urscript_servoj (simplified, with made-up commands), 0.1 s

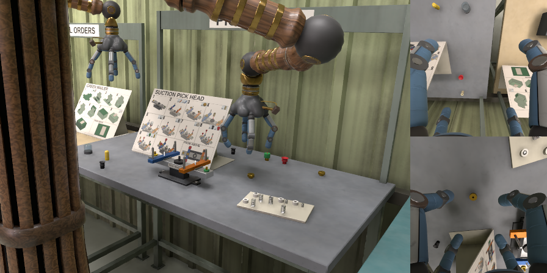R joints 61 73 -109 114 66 -78 -71, 580 -258 135, 3 3 -100, -64 77 1, 122, tips 0 -76 179, 64 0 179, 0 66 179, -65 0 179. L joints 79 96 -100 115 91 -78 -7, 566 470 318, 0 0 -100, -73 68 0, 195, tips 0 110 179, 110 0 179, 0 -109 179, -110 0 179. Torso joints 531. Base. Camera -523 -940 507, 76 60 -26, 63 -78 3
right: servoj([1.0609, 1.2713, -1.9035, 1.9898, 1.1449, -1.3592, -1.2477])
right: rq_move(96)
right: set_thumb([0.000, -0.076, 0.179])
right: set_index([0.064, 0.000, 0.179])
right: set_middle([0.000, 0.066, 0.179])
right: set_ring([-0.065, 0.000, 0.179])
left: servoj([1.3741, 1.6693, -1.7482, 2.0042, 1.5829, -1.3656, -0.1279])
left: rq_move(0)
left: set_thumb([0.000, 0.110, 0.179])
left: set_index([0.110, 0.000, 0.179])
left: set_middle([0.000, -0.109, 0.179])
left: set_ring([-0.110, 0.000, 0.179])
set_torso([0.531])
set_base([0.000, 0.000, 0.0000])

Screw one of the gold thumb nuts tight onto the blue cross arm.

right: servoj([1.0449, 1.2467, -1.9137, 1.9226, 1.1291, -1.3477, -1.2423])
right: rq_move(120)
right: set_thumb([0.000, -0.066, 0.179])
right: set_index([0.052, 0.000, 0.179])
right: set_middle([0.000, 0.054, 0.179])
right: set_ring([-0.053, 0.000, 0.179])
left: set_middle([0.000, -0.110, 0.179])
set_base([0.000, 0.000, -0.0001])
